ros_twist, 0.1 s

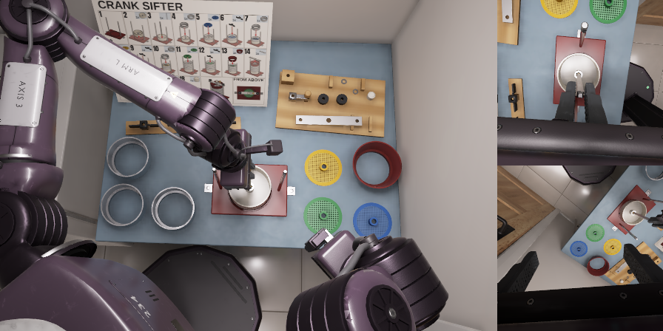R 358 -115 521, 0 0 -100, 0 100 0, 110. L 407 135 228, 19 -17 -97, -69 -72 -1, 11. Base. Camera 272 -22 1109, 16 18 -97, 75 -66 0

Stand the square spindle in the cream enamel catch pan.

right_twist: {linear: {x: 0.000, y: 0.000, z: 0.000}, angular: {x: 0.00, y: 0.00, z: 0.00}}
right_gripper: {position: 0.110}
left_twist: {linear: {x: 0.000, y: 0.000, z: 0.000}, angular: {x: 0.00, y: 0.00, z: 0.00}}
left_gripper: {position: 0.021}
cmd_vel: {linear: {x: 0.000, y: 0.000}, angular: {z: 0.00}}
